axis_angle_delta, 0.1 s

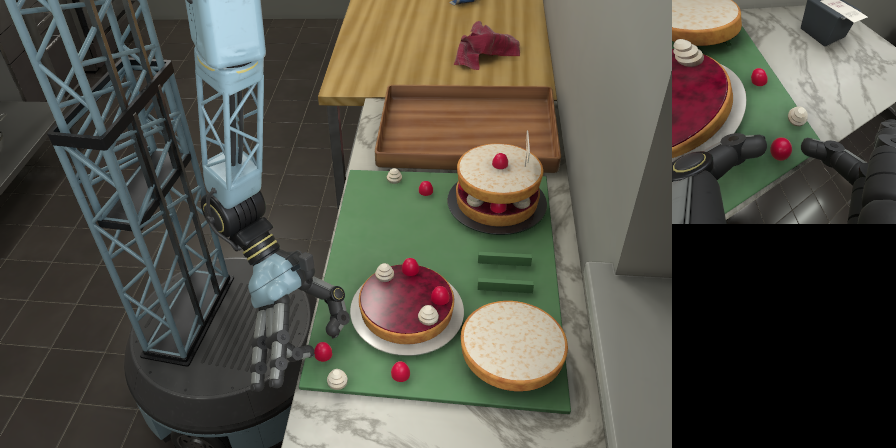R 509 -464 44, 61 -39 -69, -44 -89 11, 40, tips 0 -33 158, 30 122 159, 0 31 160, -30 125 157. Camera 791 -1129 955, -25 70 -67, 96 26 -8

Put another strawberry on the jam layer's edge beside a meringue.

position: -0.1 0.0 -1.4; rotation: 0.75 -0.66 -0.01 0.5; gripper: 3.1; thumb: 0.0 0.5 0.0; index: 0.0 0.2 -0.2; middle: 0.0 -0.5 0.0; ring: 0.0 0.0 0.0
